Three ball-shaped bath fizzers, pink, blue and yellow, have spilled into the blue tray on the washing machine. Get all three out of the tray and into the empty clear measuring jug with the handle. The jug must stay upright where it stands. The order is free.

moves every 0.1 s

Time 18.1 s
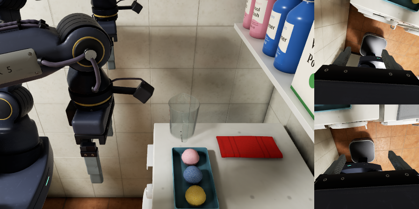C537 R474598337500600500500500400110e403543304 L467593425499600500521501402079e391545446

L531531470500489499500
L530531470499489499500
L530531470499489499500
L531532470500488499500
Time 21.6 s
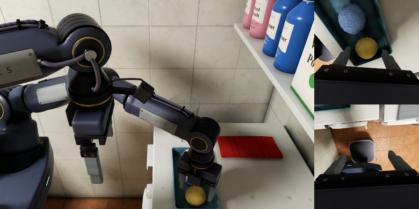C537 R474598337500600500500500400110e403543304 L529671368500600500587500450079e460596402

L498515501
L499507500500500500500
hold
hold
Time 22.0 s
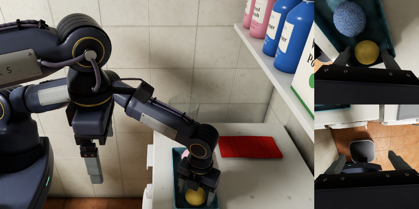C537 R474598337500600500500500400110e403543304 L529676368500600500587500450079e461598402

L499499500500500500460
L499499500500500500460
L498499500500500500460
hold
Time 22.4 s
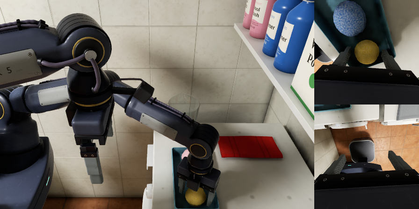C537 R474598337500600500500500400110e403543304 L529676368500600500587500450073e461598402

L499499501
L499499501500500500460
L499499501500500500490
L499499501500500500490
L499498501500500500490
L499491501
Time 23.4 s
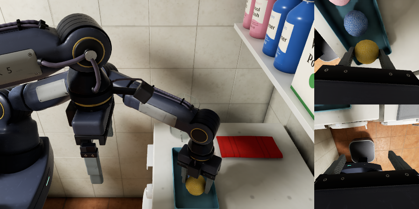C537 R474598337500600500500500400110e403543304 L529664372500600500587500450061e459591405

L497461535e493479525
L497464542e492480527
L497470544500500500500
L498474547
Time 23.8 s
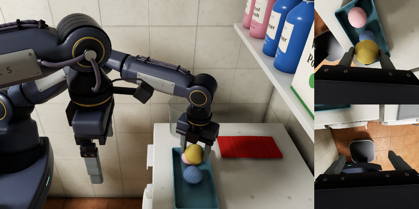C537 R474598337500600500500500400110e403543304 L528649389500600500587500450061e455582417

L497476549
L497479550
L497483550
L497485552
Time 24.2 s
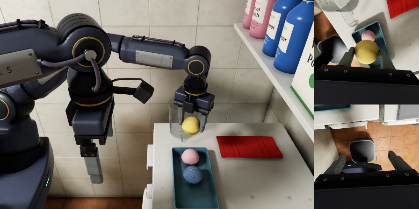C537 R474598337500600500500500400110e403543304 L527640411500600500587500450061e451576428

L497487551
L498489553
L497492553
L497496549
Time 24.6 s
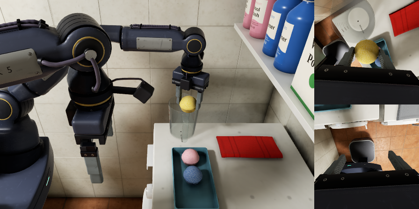C537 R474598337500600500500500400110e403543304 L527635434500600499587500450061e448576438

L497499546
L498504533
L499507519
L499504508
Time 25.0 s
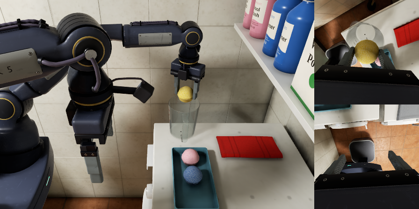C537 R474598337500600500500500400110e403543304 L526637449499600499587500450061e448578443

hold
hold
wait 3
L498499498
hold
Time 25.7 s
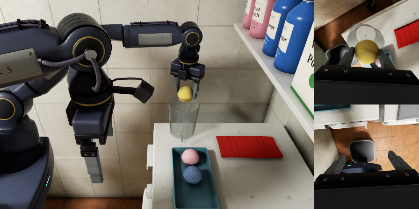C537 R474598337500600500500500400110e403543304 L526637450500600500587500450061e448578444

L499499498
hold
hold
hold
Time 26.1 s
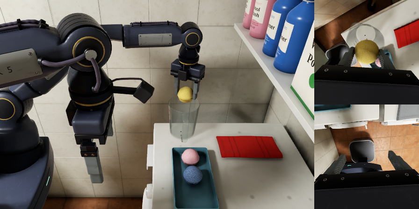C537 R474598337500600500500500400110e403543304 L526638449500600500587500450061e448578444

L498505500
L497514501
L497524502e500505508
L498531502e501508509
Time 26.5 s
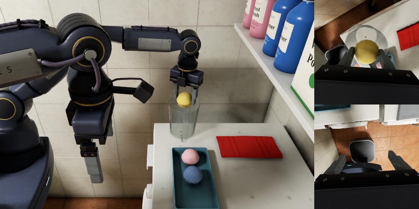C537 R474598337500600500500500400110e403543304 L526646450499600500587500450061e447579445

L498535501
L498535500
L499530499
L499523500
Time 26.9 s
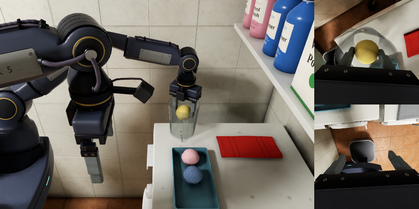C537 R474598337500600500500500400110e403543304 L525659450499600500587500450061e449583448

L499516500
L499512499500500499510
L499506499500500499504
hold
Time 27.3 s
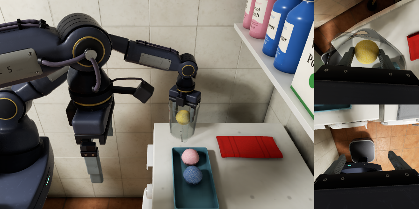C537 R474598337500600500500500400110e403543304 L526665450500600500587500450061e450585448

hold
hold
hold
hold
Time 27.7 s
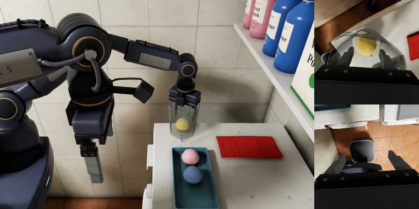C537 R474598337500600500500500400110e403543304 L526665450500600500587500450065e450585448

hold
hold
L499493500
L499485500
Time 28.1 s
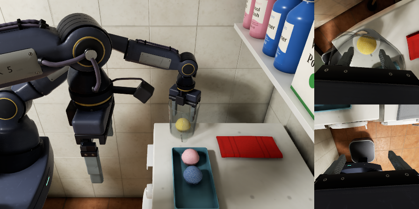C537 R474598337500600500500500400110e403543304 L526663450500600500587500450065e450584448

L499475499500496500500
L499467499500492500500
L499462499500488500500
L499462498500485500514
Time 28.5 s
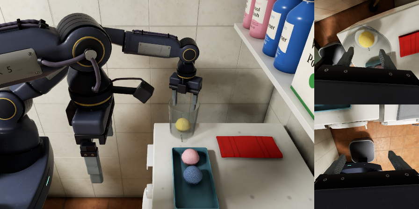C537 R474598337500600500500500400110e403543304 L526649450500600500593500463065e448580446

L499468492500483501500
L499477484500483501500
L501486470500483500500
L502493461501483500500
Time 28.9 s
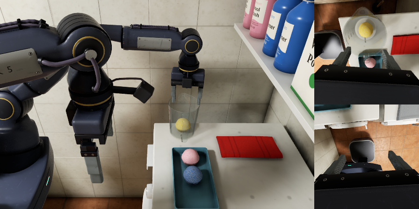C537 R474598337500600500500500400110e403543304 L526640441500600500599500489079e448577441

L502500455501483500500
L502506455500483500500e506502482
L502511456499483500500
L502515458500483500500
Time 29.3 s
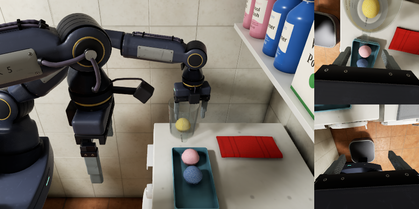C537 R474598337500600500500500400110e403543304 L528644422500600500599500515079e450576432

L502521461500483500500
L502526465500483500500
L501529474500483500500
L500528483500484499500
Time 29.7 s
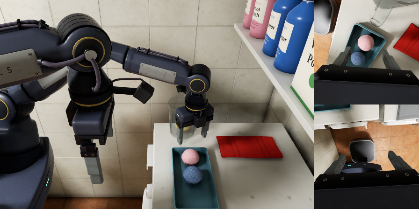C537 R474598337500600500500500400110e403543304 L529654409499600500593501537079e454580424

L499523492499487499500
L499515497499491500500
L499507500500495500500
L499502500
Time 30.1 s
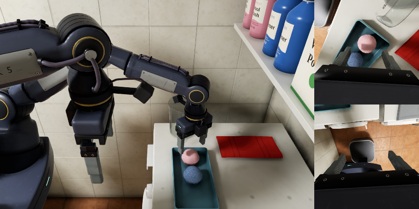C537 R474598337500600500500500400110e403543304 L529662406499600500586500551079e455582423

hold
hold
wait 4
L499506501
L499515501
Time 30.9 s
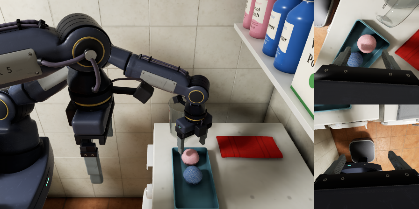C537 R474598337500600500500500400110e403543304 L529663407500600500586500550079e455582423

L499524501
L499527501
L498523501
L498515500
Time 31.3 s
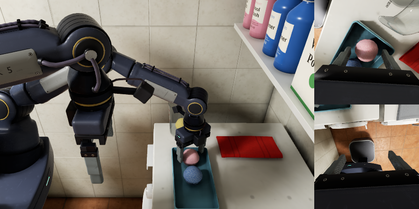C537 R474598337500600500500500400110e403543304 L529674407499600500586500550079e457587423

L499507500
L499502500
hold
L499499500500500500460
L499498500500500500460
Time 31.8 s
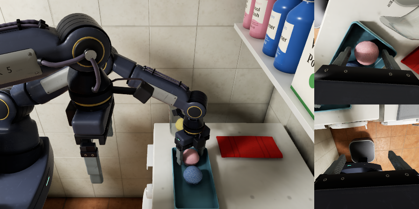C537 R474598337500600500500500400110e403543304 L529676407500600500586500550079e458588423

L499499500500500500460
hold
hold
L499499500500500500460
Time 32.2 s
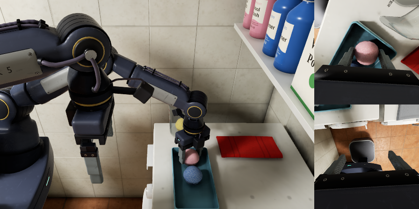C537 R474598337500600500500500400110e403543304 L529676407499600500586500550061e458588423

L499497500500500500490
L499490500500500500490
L499480500500500499490
L499467500
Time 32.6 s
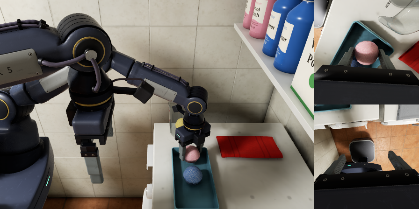C537 R474598337500600500500500400110e403543304 L529670407500600500586500550061e457585423

L499455500
L499448502e492487502
L498447507e493488504
L497451519
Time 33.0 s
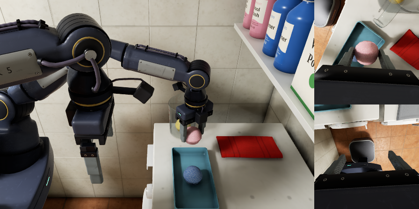C537 R474598337500600500500500400110e403543304 L529648409500600500586500550061e453578424

L495456530
L494467540
L494473547
L493481551
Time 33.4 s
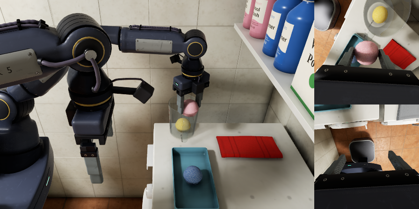C537 R474598337500600500500500400110e403543304 L527635425500600500586500551061e448574431

L493489551
L493497551
L494503545
L495508533
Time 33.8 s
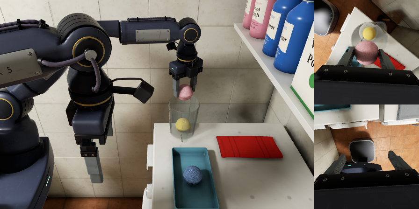C537 R474598337500600500500500400110e403543304 L524634449500600500586500551061e446574440

L497510517
L498507507
hold
hold
hold
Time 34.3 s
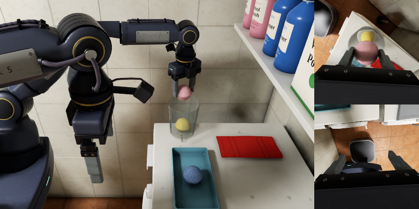C537 R474598337500600500500500400110e403543304 L524637452500600500586500551061e446575442

hold
hold
hold
L499499498
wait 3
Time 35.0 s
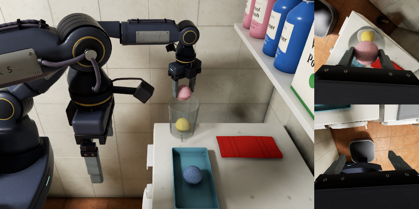C537 R474598337500600500500500400110e403543304 L524637451500600500586500551061e446575442

L502500494
L505503489500501500500
L505511489
L502520493
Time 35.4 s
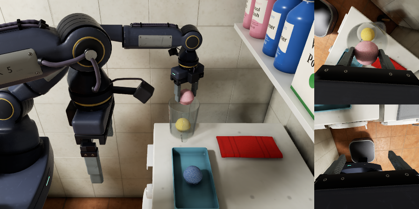C537 R474598337500600500500500400110e403543304 L526641448500600500587500550061e448577440

L500530497
L499535499
L499531500e505510506
L499523499
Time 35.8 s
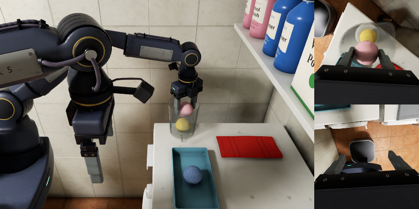C537 R474598337500600500500500400110e403543304 L526655448500600500587500550061e449580442

L499516499
L499512499500500500510
L499506500500500500504
hold
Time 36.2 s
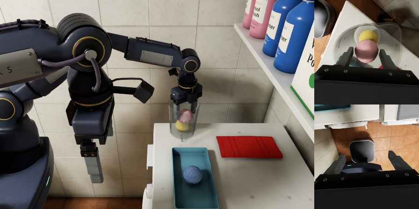C537 R474598337500600500500500400110e403543304 L526660447500600500587500550071e450582442

hold
hold
hold
hold
hold
